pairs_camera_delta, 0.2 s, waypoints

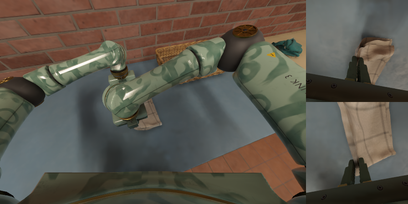R -79 86 443, -1 44 90, 95 -27 14, 11. L -127 -36 527, 8 66 75, 96 -26 13, 4. Base. Head 0 56. Camera 495, 0 -56 -83

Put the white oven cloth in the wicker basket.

R: position x=+10 y=-14 z=-13 rotation rx=+0.0 ry=+0.2 rz=+0.0 grip=-5 | L: position x=+10 y=-15 z=-13 rotation rx=+0.0 ry=+0.0 rz=+0.0 grip=-4 | base forward=+0 left=+0 turn_left=+0.0
